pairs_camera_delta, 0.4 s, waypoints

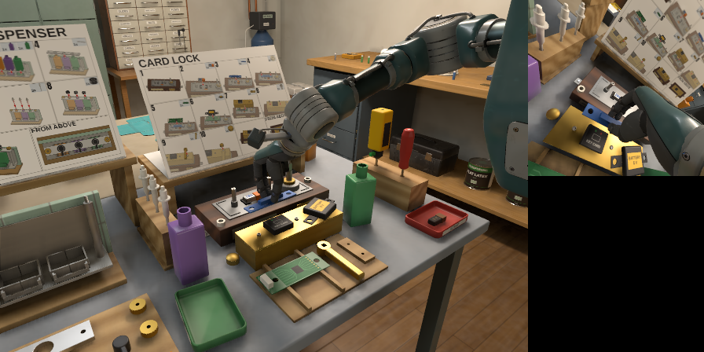R 12 39 779, 2 90 43, -56 -34 75, 9, tips 14 33 124, 23 56 125, 6 60 126, -10 42 56, -22 41 51. Camera 1288, -1 -90 -44

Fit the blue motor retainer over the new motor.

position x=-40 y=-52 z=+70 rotation rx=+0.0 ry=+1.1 rz=+1.0 grip=-9 thumb thumb_x=+2 thumb_y=+16 thumb_z=-5 index index_x=-1 index_y=-7 index_z=-2 middle middle_x=+0 middle_y=-9 middle_z=-4 ring ring_x=-1 ring_y=+0 ring_z=+1 little little_x=+1 little_y=-1 little_z=+1
